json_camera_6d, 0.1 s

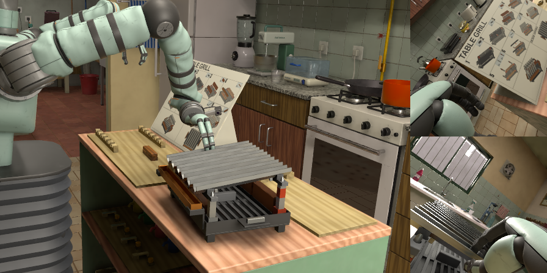R 12 30 1170, 27 92 -29, 3 -31 -95, 7, tips 12 29 104, 18 47 105, 4 51 104. L -265 -276 1789, -4 96 26, -100 -4 -3, 40, tips 13 -13 104, 18 -65 105, 3 -66 105. Base. Camera 1340, 4 -96 -27
{"right": {"position": [0.012, 0.030, 1.170], "rotation": [0.963, -0.244, 0.115, 0.035, -0.312, -0.949], "gripper": 0.007, "thumb": [0.012, 0.029, 0.104], "index": [0.018, 0.047, 0.105], "middle": [0.004, 0.051, 0.104]}, "left": {"position": [-0.265, -0.276, 1.789], "rotation": [0.017, 0.260, -0.965, -0.999, -0.036, -0.027], "gripper": 0.040, "thumb": [0.013, -0.013, 0.104], "index": [0.018, -0.065, 0.105], "middle": [0.003, -0.066, 0.105]}, "base": [0.000, 0.000, 0.000]}

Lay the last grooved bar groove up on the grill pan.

{"right": {"position": [0.012, 0.024, 1.170], "rotation": [0.963, -0.244, 0.115, 0.034, -0.312, -0.949], "gripper": 0.024, "thumb": [0.012, 0.022, 0.104], "index": [0.018, 0.058, 0.105], "middle": [0.004, 0.062, 0.105]}, "left": {"position": [-0.265, -0.276, 1.789], "rotation": [0.017, 0.260, -0.965, -0.999, -0.036, -0.027], "gripper": 0.040, "thumb": [0.013, -0.013, 0.104], "index": [0.018, -0.065, 0.105], "middle": [0.003, -0.066, 0.105]}, "base": [0.000, 0.000, 0.000]}
